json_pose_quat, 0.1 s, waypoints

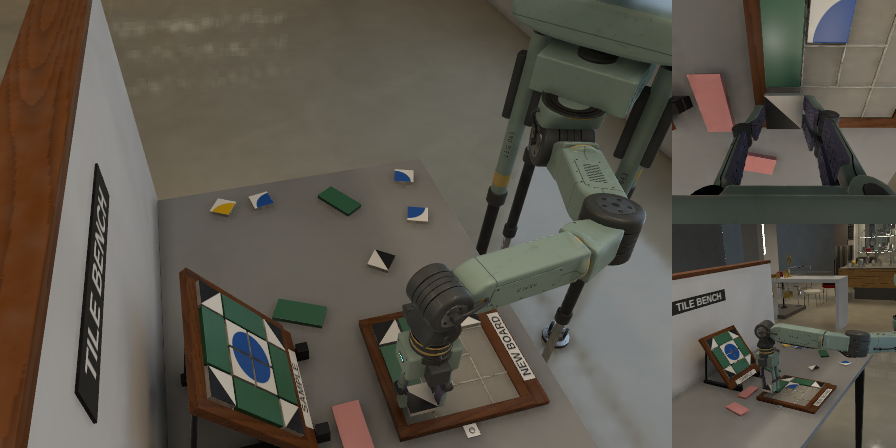R 868 40 62, 0 0 -100, -78 62 0, 47. Base. Camera 1327 211 885, -58 -44 -69, -60 80 0
{"arm": {"position": [0.868, 0.040, 0.062], "rotation": [0.000, -0.435, 0.901, 0.001], "gripper": 0.047}, "base": [0.000, 0.000, 0.000]}

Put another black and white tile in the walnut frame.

{"arm": {"position": [0.868, 0.039, 0.059], "rotation": [0.003, -0.437, 0.900, 0.000], "gripper": 0.041}}
